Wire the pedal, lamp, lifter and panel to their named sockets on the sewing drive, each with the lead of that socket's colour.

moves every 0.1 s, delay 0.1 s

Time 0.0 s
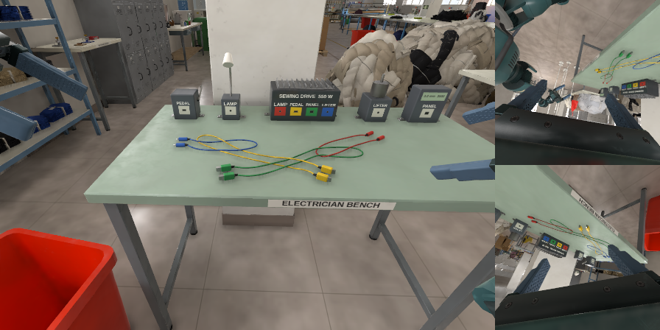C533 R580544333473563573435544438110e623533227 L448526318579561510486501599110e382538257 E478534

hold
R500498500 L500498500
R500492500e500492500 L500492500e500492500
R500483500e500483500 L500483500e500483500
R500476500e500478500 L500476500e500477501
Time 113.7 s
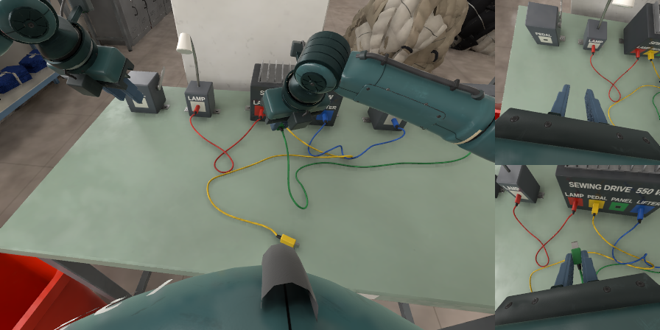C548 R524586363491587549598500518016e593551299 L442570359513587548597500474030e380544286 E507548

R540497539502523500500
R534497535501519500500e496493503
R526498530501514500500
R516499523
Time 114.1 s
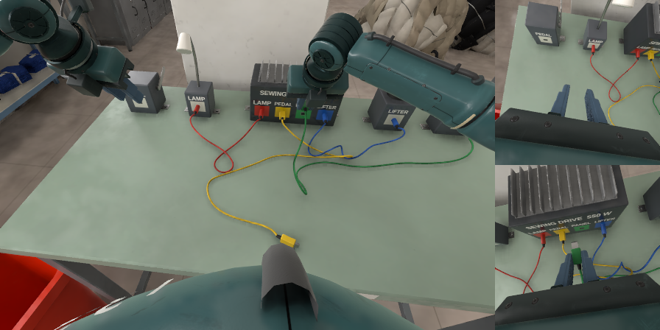C548 R539584377505586551599500489016e591549300 L442570359513587548597500474030e380544286 E507548

R508499514
R503499506500500500500
hold
hold
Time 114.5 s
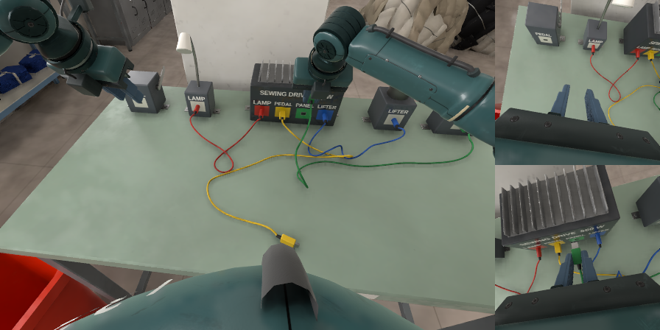C548 R541584381506586551599500488016e590549300 L442570359513587548597500474030e380544286 E507548

hold
hold
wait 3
R500509500
R500519500
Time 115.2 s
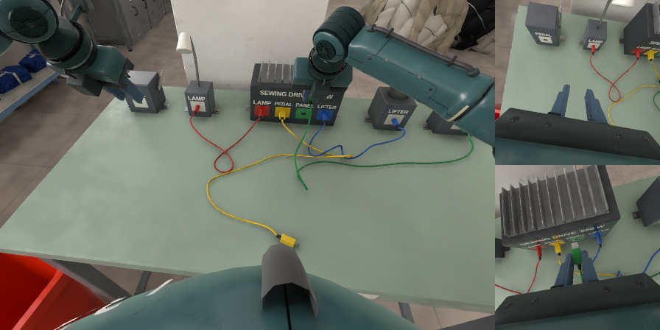C548 R541585381506586551599500488016e590549300 L442570359513587548597500474030e380544286 E507548

R500527501
R500529502
R499530503501500500500
R500529505
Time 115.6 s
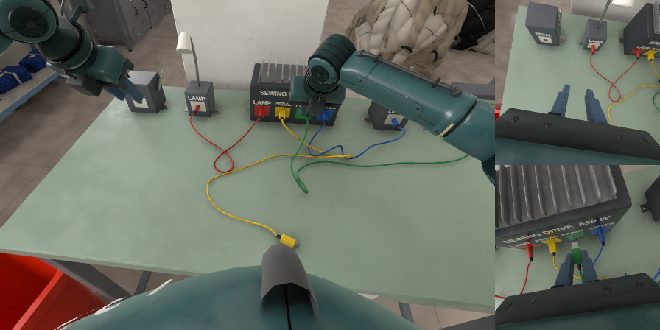C548 R541597382506586551599500488016e589555299 L442570359513587548597500474030e380544286 E507548

R501523507e495506501
R501516508
R500508508
R500504506
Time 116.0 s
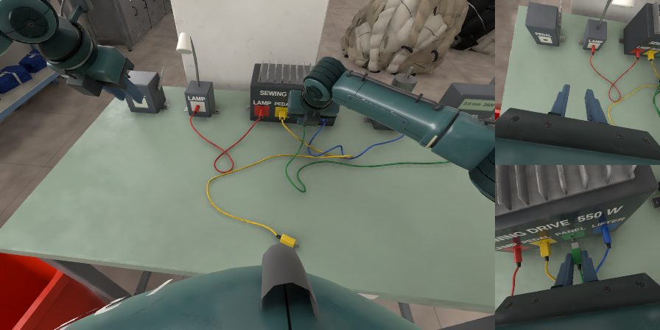C548 R541605385506585552599500488016e587557300 L442570359513587548597500474030e380544286 E507548

R500501504
hold
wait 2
R501499501500501500500
R501499502
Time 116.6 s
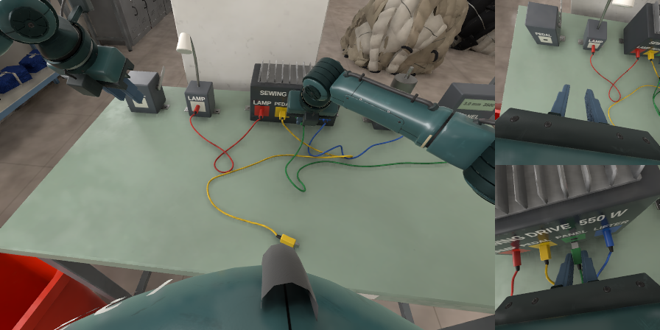C548 R541605386506585552599500488016e586557300 L442570359513587548597500474030e380544286 E507548

R501499504
R501500506
R501500507
R501499506
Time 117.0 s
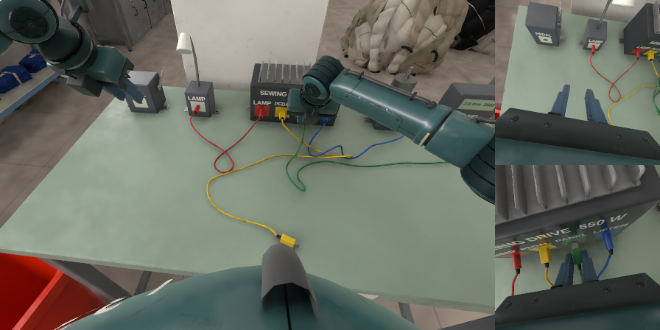C548 R542605388507585551599500487016e584557301 L442570359513587548597500474030e380544286 E507548

R501499507
R501499508
R501499509
R502499510
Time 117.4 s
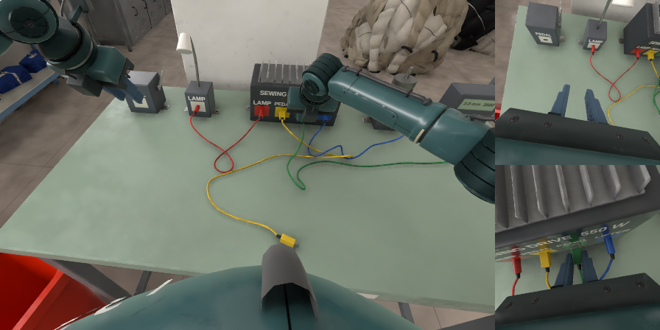C548 R542605389507586551599500487016e583557302 L442570359513586549597500474030e380544286 E507548

R502499511
R503499513
R502499512
R503499514
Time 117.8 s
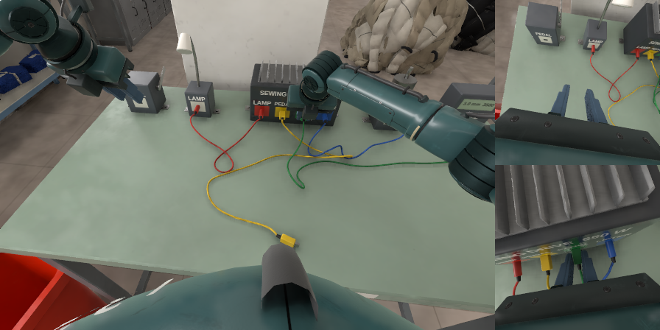C548 R542605391506587550599500487016e581557303 L442570359513586549597500474030e380544287 E507548

hold
R503499514
hold
hold
R502499509
